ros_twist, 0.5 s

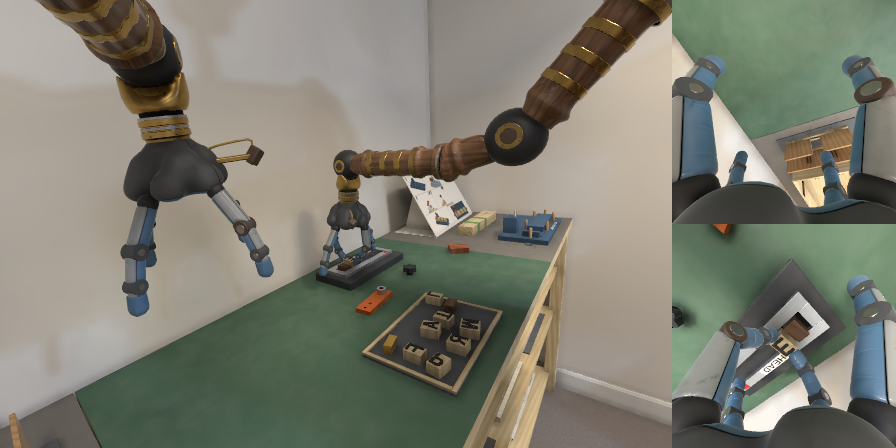R 796 -323 59, 9 -2 -100, 97 -22 9, 30, tips 0 -25 178, 115 0 177, 0 25 178, -116 0 177. L 760 193 248, 4 -8 -100, -98 -18 -2, 195, tips 0 110 179, 110 0 179, 0 -110 179, -110 0 179. Base. Camera 343 473 401, 51 -83 -25, -86 -50 -10

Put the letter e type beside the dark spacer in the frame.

right_twist: {linear: {x: 0.006, y: 0.014, z: -0.013}, angular: {x: 0.03, y: 0.16, z: 0.02}}
right_gripper: {position: 0.016}
right_thumb: {thumb_x: 0.000, thumb_y: 0.000, thumb_z: 0.000}
right_index: {index_x: 0.000, index_y: 0.000, index_z: 0.000}
right_middle: {middle_x: 0.000, middle_y: 0.000, middle_z: 0.000}
right_ring: {ring_x: 0.000, ring_y: 0.000, ring_z: 0.000}
left_twist: {linear: {x: 0.000, y: 0.000, z: 0.000}, angular: {x: 0.00, y: 0.00, z: 0.00}}
left_gripper: {position: 0.195}
left_thumb: {thumb_x: 0.000, thumb_y: 0.000, thumb_z: 0.000}
left_index: {index_x: 0.000, index_y: 0.000, index_z: 0.000}
left_middle: {middle_x: 0.000, middle_y: 0.000, middle_z: 0.000}
left_ring: {ring_x: 0.000, ring_y: 0.000, ring_z: 0.000}
cmd_vel: {linear: {x: 0.000, y: 0.000}, angular: {z: 0.000}}
